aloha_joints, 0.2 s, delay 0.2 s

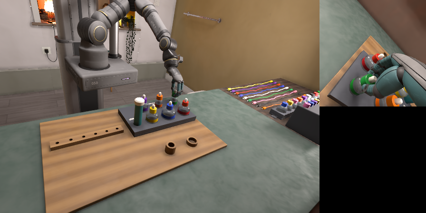R joints -105 52 -70 120 43 22 27, 412 240 827, 0 0 -100, 98 -19 0, 19, tips 13 24 104, 18 56 105, 3 55 105. Torso joints 496. Base. Camera 919 -292 1177, -64 57 -51, 60 79 13
[-1.838, 0.913, -1.227, 2.092, 0.758, 0.384, 0.466, 0.24, 0.013, 0.024, 0.104, 0.018, 0.056, 0.105, 0.003, 0.055, 0.105, 0.496, 0.000, 0.000, 0.000]

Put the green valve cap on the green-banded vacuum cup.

[-1.823, 0.898, -1.211, 2.092, 0.758, 0.371, 0.444, 0.30, 0.013, 0.021, 0.104, 0.018, 0.059, 0.105, 0.003, 0.058, 0.105, 0.496, 0.000, 0.000, 0.000]
